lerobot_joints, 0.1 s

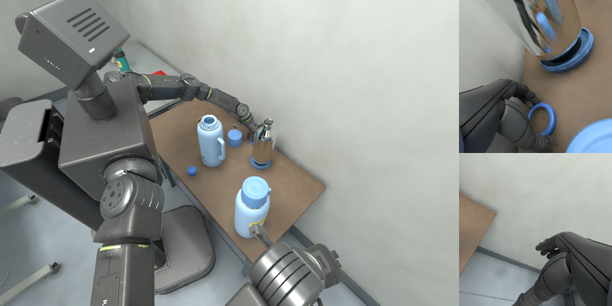R joints -63 71 91 126 88 -81 17, 358 -442 400, 0 0 -100, 100 0 0, 81, tips 13 -10 103, 18 89 104, 3 90 105, -11 90 102, -24 88 86. L joints 61 32 -95 50 119 -30 -56, 607 205 12, 0 0 -100, -64 77 0, 53, tips 13 -6 105, 20 -71 105, 6 -72 105, -8 -34 55, -18 -33 50. Torso joints 738. Base. Camera 186 -461 872, 24 58 -78, 93 -38 0
{"right_j1.pos": -63.3, "right_j2.pos": 70.7, "right_j3.pos": 90.8, "right_j4.pos": 125.9, "right_j5.pos": 87.6, "right_j6.pos": -80.8, "right_j7.pos": 16.9, "right_grip.pos": 100, "right_thumb_x.pos": 12.5, "right_thumb_y.pos": -10.4, "right_thumb_z.pos": 103.3, "right_index_x.pos": 17.8, "right_index_y.pos": 89.0, "right_index_z.pos": 104.3, "right_middle_x.pos": 3.3, "right_middle_y.pos": 89.6, "right_middle_z.pos": 105.3, "right_ring_x.pos": -10.5, "right_ring_y.pos": 89.9, "right_ring_z.pos": 102.2, "right_little_x.pos": -23.7, "right_little_y.pos": 87.8, "right_little_z.pos": 85.8, "left_j1.pos": 61.1, "left_j2.pos": 32.0, "left_j3.pos": -94.9, "left_j4.pos": 49.7, "left_j5.pos": 119.1, "left_j6.pos": -30.3, "left_j7.pos": -56.1, "left_grip.pos": 65, "left_thumb_x.pos": 12.9, "left_thumb_y.pos": -6.4, "left_thumb_z.pos": 104.7, "left_index_x.pos": 19.8, "left_index_y.pos": -71.4, "left_index_z.pos": 105.4, "left_middle_x.pos": 5.6, "left_middle_y.pos": -71.8, "left_middle_z.pos": 105.0, "left_ring_x.pos": -8.2, "left_ring_y.pos": -33.8, "left_ring_z.pos": 55.3, "left_little_x.pos": -17.8, "left_little_y.pos": -33.0, "left_little_z.pos": 50.0, "t1.pos": 737.6, "forward.pos": 0.0, "left.pos": 0.0, "turn_left.pos": 0.0}

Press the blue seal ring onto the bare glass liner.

{"right_j1.pos": -63.3, "right_j2.pos": 70.7, "right_j3.pos": 90.8, "right_j4.pos": 125.9, "right_j5.pos": 87.6, "right_j6.pos": -80.8, "right_j7.pos": 16.9, "right_grip.pos": 100, "right_thumb_x.pos": 12.5, "right_thumb_y.pos": -10.3, "right_thumb_z.pos": 103.3, "right_index_x.pos": 17.8, "right_index_y.pos": 89.0, "right_index_z.pos": 104.3, "right_middle_x.pos": 3.3, "right_middle_y.pos": 89.6, "right_middle_z.pos": 105.3, "right_ring_x.pos": -10.6, "right_ring_y.pos": 89.9, "right_ring_z.pos": 102.2, "right_little_x.pos": -23.7, "right_little_y.pos": 87.8, "right_little_z.pos": 85.8, "left_j1.pos": 61.2, "left_j2.pos": 32.0, "left_j3.pos": -94.9, "left_j4.pos": 49.7, "left_j5.pos": 119.1, "left_j6.pos": -30.3, "left_j7.pos": -56.0, "left_grip.pos": 60, "left_thumb_x.pos": 12.9, "left_thumb_y.pos": -9.2, "left_thumb_z.pos": 104.6, "left_index_x.pos": 19.8, "left_index_y.pos": -70.1, "left_index_z.pos": 105.4, "left_middle_x.pos": 5.7, "left_middle_y.pos": -70.4, "left_middle_z.pos": 105.0, "left_ring_x.pos": -8.2, "left_ring_y.pos": -33.8, "left_ring_z.pos": 53.3, "left_little_x.pos": -17.8, "left_little_y.pos": -33.0, "left_little_z.pos": 48.3, "t1.pos": 737.6, "forward.pos": 0.0, "left.pos": 0.0, "turn_left.pos": 0.0}
